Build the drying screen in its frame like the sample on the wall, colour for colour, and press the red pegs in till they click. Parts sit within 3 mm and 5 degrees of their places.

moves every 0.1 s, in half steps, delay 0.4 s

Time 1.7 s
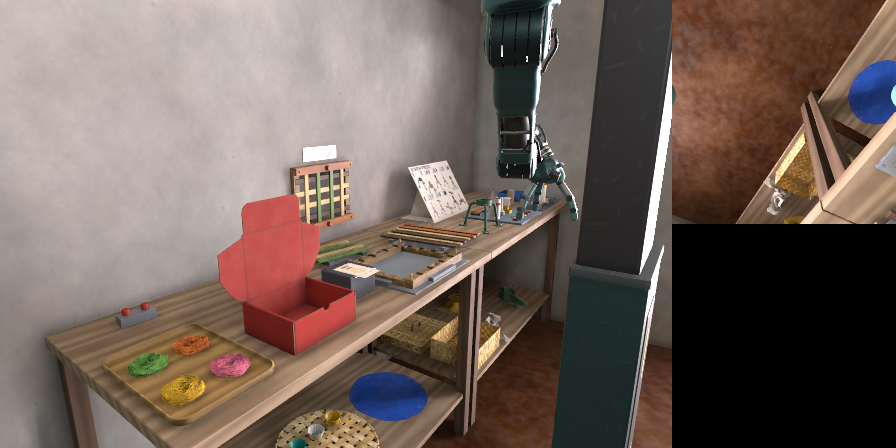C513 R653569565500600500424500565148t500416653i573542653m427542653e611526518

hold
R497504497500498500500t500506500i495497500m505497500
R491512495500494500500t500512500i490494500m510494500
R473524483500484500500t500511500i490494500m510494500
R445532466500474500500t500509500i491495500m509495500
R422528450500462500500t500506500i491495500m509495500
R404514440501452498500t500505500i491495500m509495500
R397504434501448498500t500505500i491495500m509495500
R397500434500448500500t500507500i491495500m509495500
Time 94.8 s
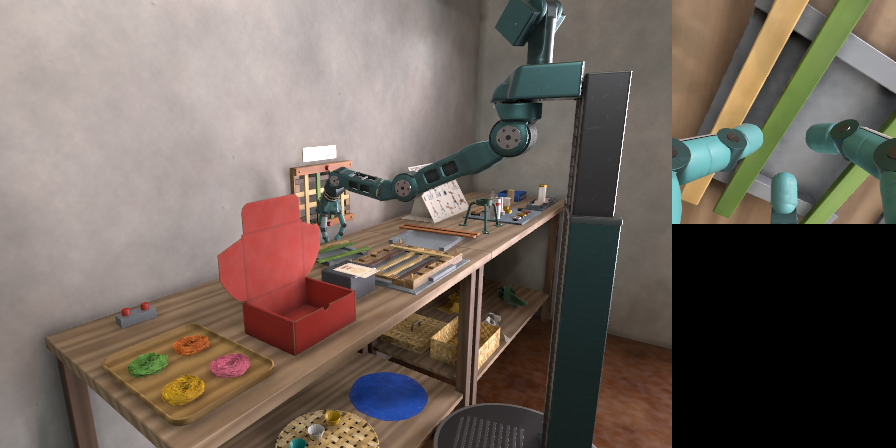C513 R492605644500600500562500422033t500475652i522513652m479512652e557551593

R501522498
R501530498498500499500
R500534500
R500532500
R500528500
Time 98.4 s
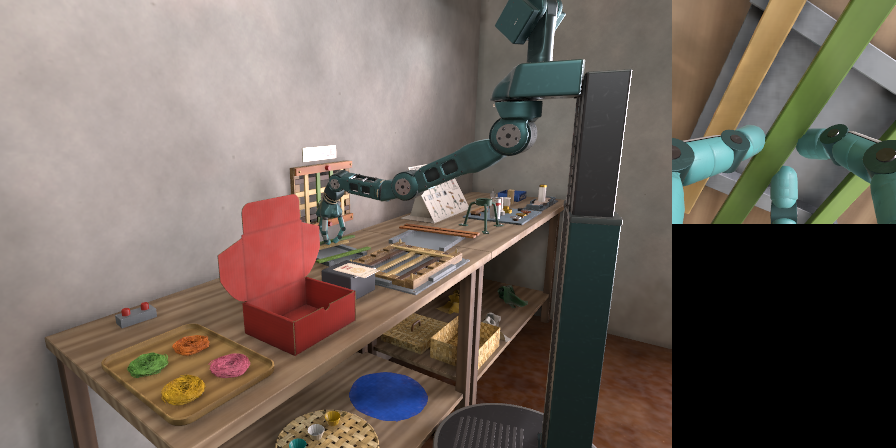C513 R492607644500600500563500422022t500477652i516509651m485509651e558549593

R501460498i499494499m501493499e500460500
R500460500i499493499m502493498e500458500
R500458500i499493499m502493498e500458500
R500458500i499493498m502493497e500458500
R500460500i499493498m502493498e500458500
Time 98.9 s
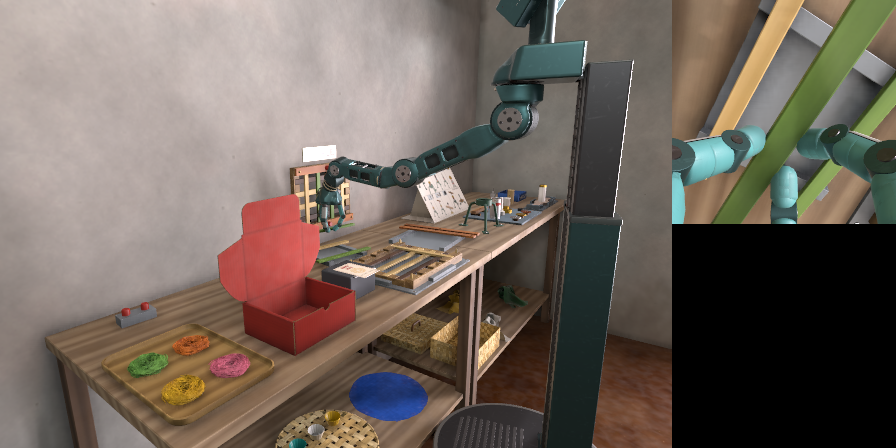C513 R492595644500600500563500422023t500477652i516509651m484509651e558538593

R500460500i499493498m501493498e500460500
R500460500i499494498m501493498e500460500
R500462500i499494498m501493498e500460500
R500460500i499494498m501493498e500460500
R500460500i500494498m501493498e500462500
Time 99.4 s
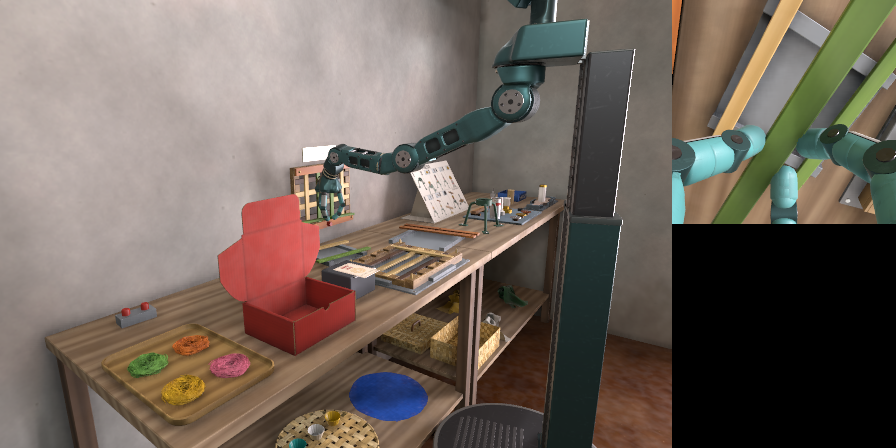C513 R492584644500600500563500422022t500477652i516509651m485509651e558529593

R500462500i500494498m501493498e500462500
R501464498t500511495i500494499m501493498e500462500
R500468500i499494499m501493498e501460498
R500480500i499494499m501493498e500468500
Ri499493499m501493499e500484500
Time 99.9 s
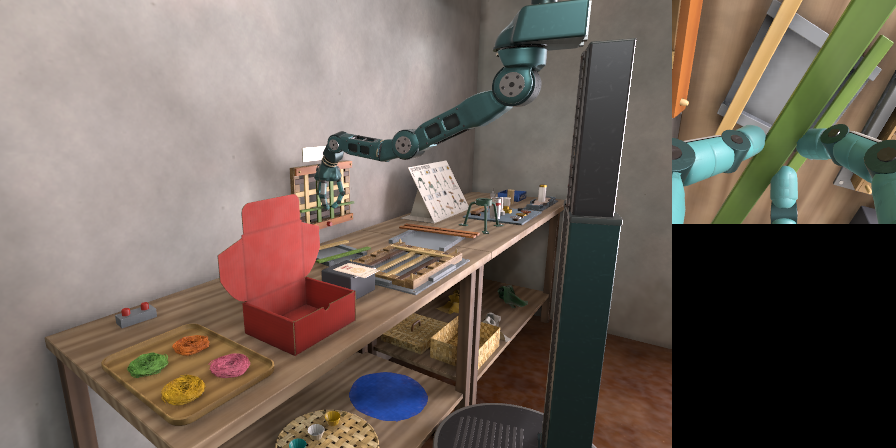C513 R492574644500600500563500422023t500477652i516509650m485509651e558518593

Ri499494499m501493499
Ri499494499m501493499
R500498500i499494499m502493498
Ri499494499m502493498
R503500500500502500500i499494499m502493498
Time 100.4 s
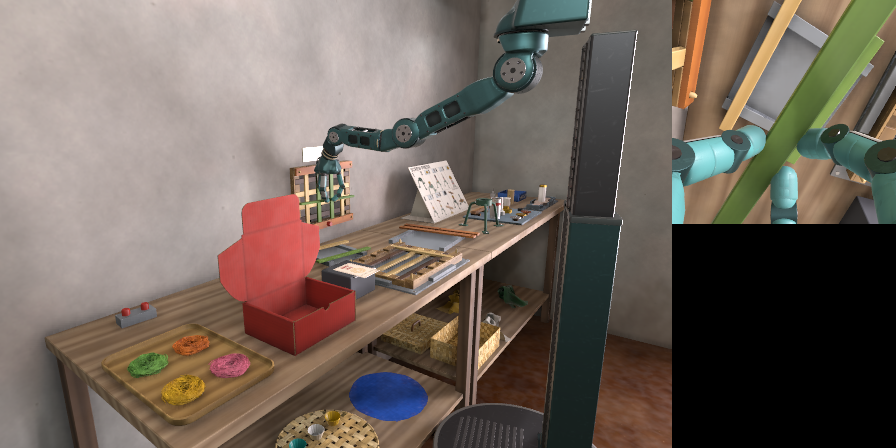C513 R492568644500600500563500422023t500477652i516509651m484509651e558510593

R509508495500506500500i499493498m502493498
R523522488500512500500i499493498m502493498
R549554475498526499500i499493498m502493498
R576580461497542497500i500494499m502493498
R600590447497556497500i500494499m502493498
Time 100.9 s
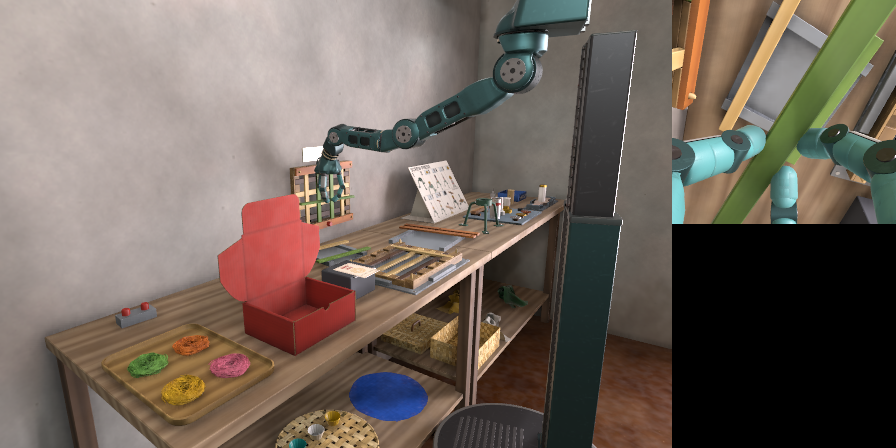C513 R493569644500600500561500421023t500477652i516509651m484509651e558512592

R612582442496562499500i499494499m502493498
R616556440496566499500i499494498m502493498
R616528440494566498500i499493498m502493498
R616510440494566498500i499493498m502493498
R616504440493566499500i499494499m502493498
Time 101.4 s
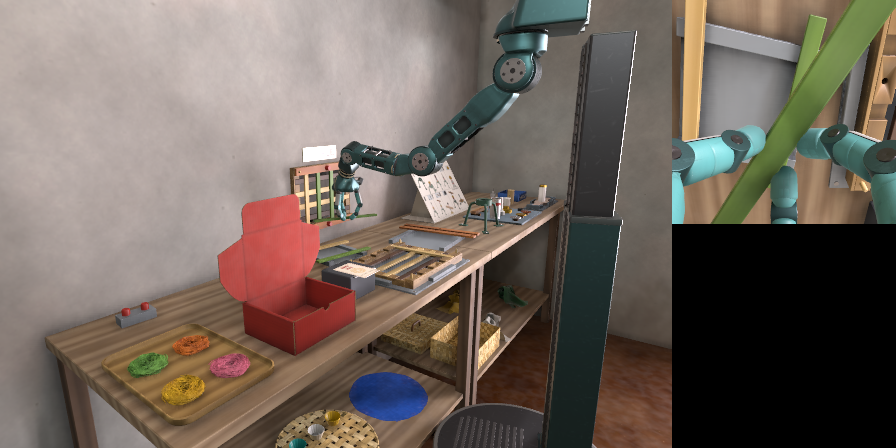C513 R511586634501600497530497405023t500477652i516509651m485509651e569530584

R616500440494566501500i500494499m502493498
R611504443494562501500i500494499m502493498
R596520452494552501500i499493498m502493498
R572542463496542499500i499493498m502493498
R540566479497524497500i499494499m502493498
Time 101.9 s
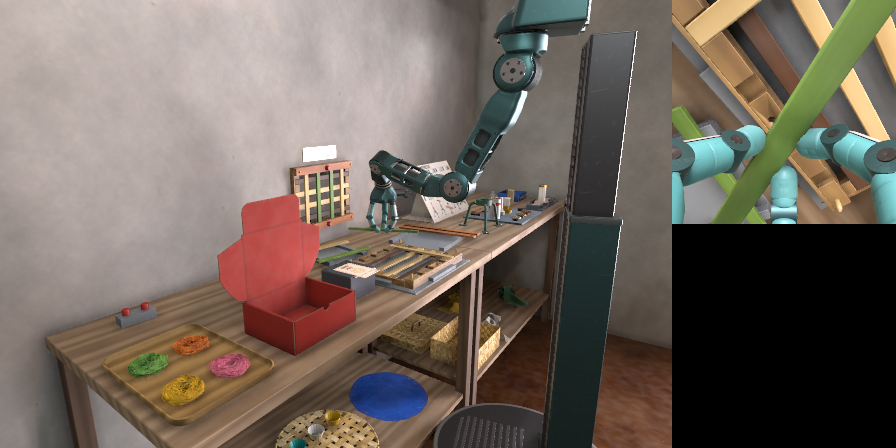C513 R546592617496600493464492407023t500477652i516509651m485509651e594551568

R518576491497510497500i500494499m502493498
R504558498i500494499m502493498
R500534500i499493498m502493498
Ri499493498m502493498
Ri499493499m502493498
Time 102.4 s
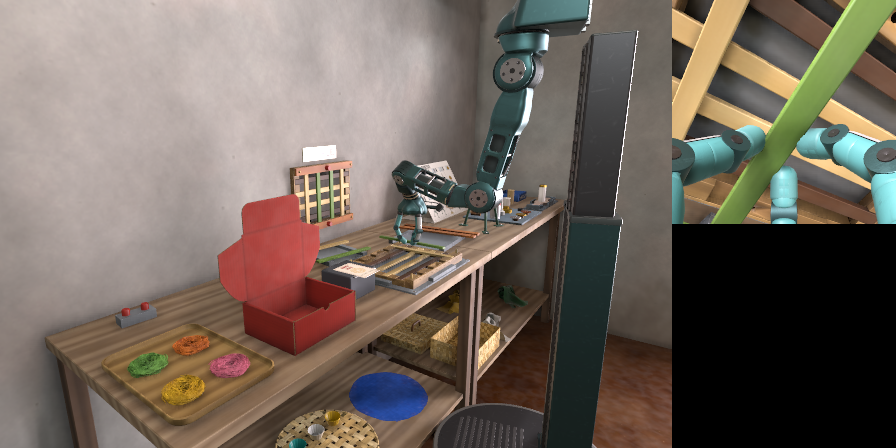C513 R562605608493599492437490423023t500477652i516509651m485509651e607555560

Ri500494499m502493498
R500500500i499494499m502493498
Ri499493498m502493498
R500502500i499493498m502493498
R501502498498500499500i499493498m502493498
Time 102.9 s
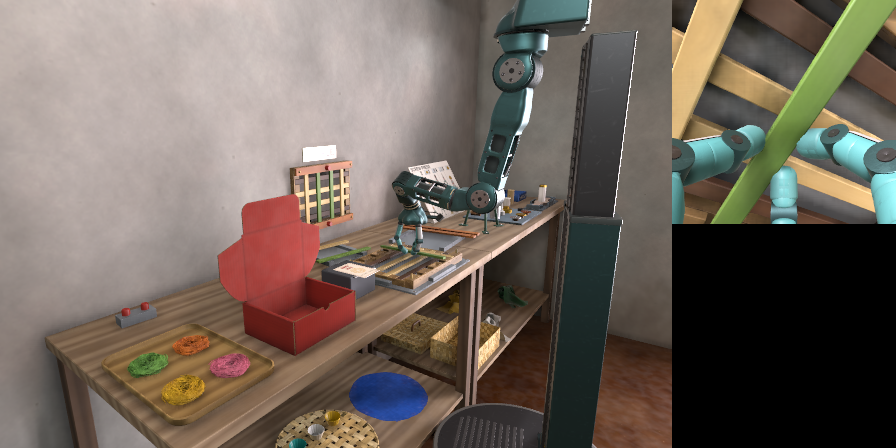C513 R563609608493599492437490423023t500477652i516509651m485509651e607555559

R501506498497500497500i499494499m502493498
R500510500497500495500i500494499m502493498
R499508502i500494499m502493498
R496504502i499493498m502493498
R496502502i499493498m502493498
R497502503i499493498m502493498
